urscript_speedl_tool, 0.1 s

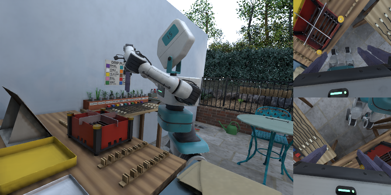R -145 118 1181, 0 100 0, 12 0 -99, 128. L -129 86 985, 0 100 0, -12 0 99, 128. Base. Camera 387, 1 14 99, 100 -7 0

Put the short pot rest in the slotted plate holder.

speedl(in_tool([0.000, 0.000, 0.000, 0.00, 0.00, 0.00]), a=5) # right
rq_move(0) # right
speedl(in_tool([0.000, 0.000, 0.000, 0.00, 0.00, 0.00]), a=5) # left
rq_move(0) # left
set_base([0.037, 0.000, 0.11])
